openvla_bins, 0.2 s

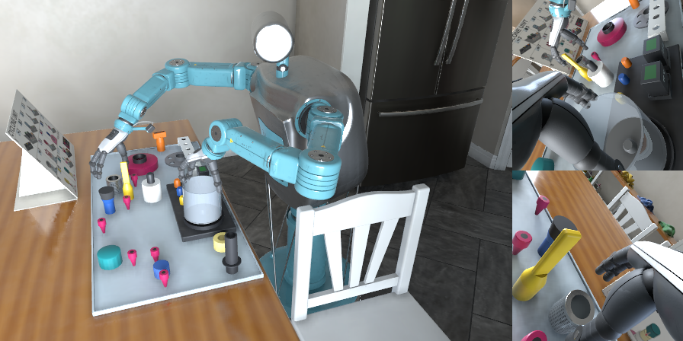R -474 0 1475, -8 91 41, -66 26 -70, 89, tips 15 -5 124, 22 98 125, 4 99 125. L -156 37 1290, 0 87 50, 85 26 -46, 96, tips 15 14 122, 21 -105 124, 3 -105 126. Base. Camera 804, 0 -87 -49

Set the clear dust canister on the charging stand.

128 128 128 128 128 128 236 128 128 128 128 128 128 128 128 128 128 134 132 130 128 128 239 128 133 129 129 125 128 128 127 128 128 128 128
